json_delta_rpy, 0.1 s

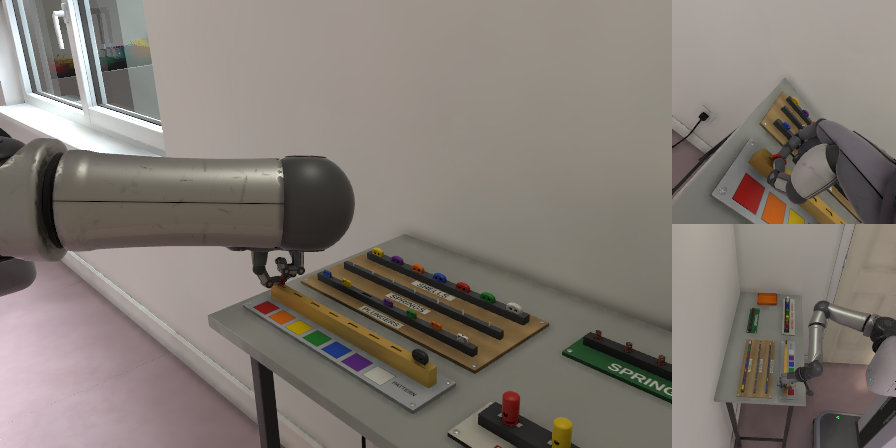R 456 -1 814, 10 0 -100, 99 -4 10, 0, tips 15 31 90, 16 44 92, 6 37 56, -8 35 51. Base. Camera 8 -771 1265, 54 75 -38, 80 -60 -5

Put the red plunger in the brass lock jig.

{"arm": {"position": {"x": 0.2, "y": 0.2, "z": -1.3}}}
